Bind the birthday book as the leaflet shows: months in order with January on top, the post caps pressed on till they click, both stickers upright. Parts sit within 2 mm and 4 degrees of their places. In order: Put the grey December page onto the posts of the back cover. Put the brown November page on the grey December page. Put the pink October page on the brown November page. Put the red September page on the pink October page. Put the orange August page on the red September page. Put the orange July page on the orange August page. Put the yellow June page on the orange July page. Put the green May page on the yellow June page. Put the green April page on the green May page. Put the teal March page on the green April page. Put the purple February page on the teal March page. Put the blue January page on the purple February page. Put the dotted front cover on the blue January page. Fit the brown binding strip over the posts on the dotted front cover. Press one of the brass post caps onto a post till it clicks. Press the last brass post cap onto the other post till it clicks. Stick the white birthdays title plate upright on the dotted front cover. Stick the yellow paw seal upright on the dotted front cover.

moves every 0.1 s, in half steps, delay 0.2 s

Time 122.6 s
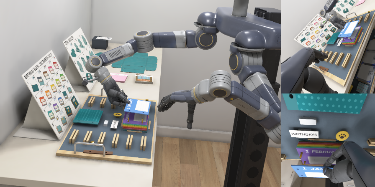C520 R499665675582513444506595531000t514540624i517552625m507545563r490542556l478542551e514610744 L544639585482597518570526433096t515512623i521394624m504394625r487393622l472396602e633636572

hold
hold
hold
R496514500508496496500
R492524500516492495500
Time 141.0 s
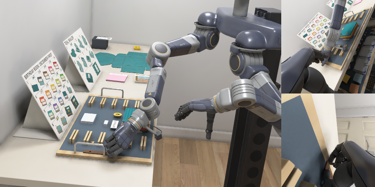C520 R484687597429570508488500401009t517529606i518563608m506544574r491540566l478540560e529610686 L558639568482597518570526433096t515512623i521394624m504394625r487393622l472396602e640634573

R510502505t501501499i501498499m500500499r499500499l501500499
R520502505t501503498i501496498m500500497r500500497l501500497
R532500502
R542500500m500500497r500500497
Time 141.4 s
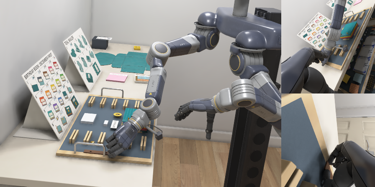C520 R485687597429570508488500401008t517530606i518562608m506544573r490540566l479540559e529610686 L558639568482597518570526433096t515512623i521394624m504394625r487393622l472396602e640634573

R556500499t500503499m500500497r500500497l500500498
R570502498m500500497l500500498
R576502496m500500497r500500497l500500498e513496487
R578502497m500500497l500501498e517496479
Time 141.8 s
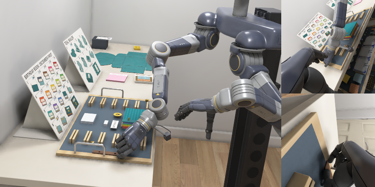C520 R495687597429570508488500401008t517530606i518563608m506544569r490540562l479540556e529609686 L558639568482597518570526433096t515512623i521394624m504394625r487393622l472396602e640634573

R576500496e517498481
R568502498i501495498m500501498r500501498l500501498e517502483
R556502499e515504487
R544504501e515504485
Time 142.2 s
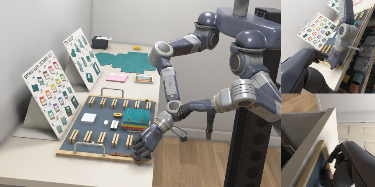C520 R511687595429570508489500401008t517531607i518563608m506544566r491540559l479541554e532608683 L558639568482597518570526433096t515512623i521394624m504394625r487393622l472396602e640634573

R526504502r499502499
R512504503
hold
hold
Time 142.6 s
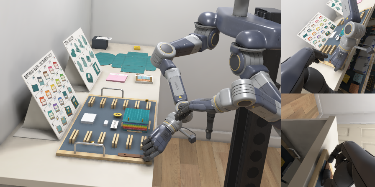C520 R517687595429570508488500401008t517531607i518563608m506545565r490542557l478541552e534609681 L558639568482597518570526433096t515512623i521394624m504394625r487393622l472396602e640634573

Rt500501499i500498499
Rt500499500i500499500 L502498502
Rt500498500i500502500
Rt500497501i500503500
Rt500495502i500505500
Rt500492500i499510500m500499502r500500502l500500502
Rt500490500i498512500m500499505r500499505l500500503
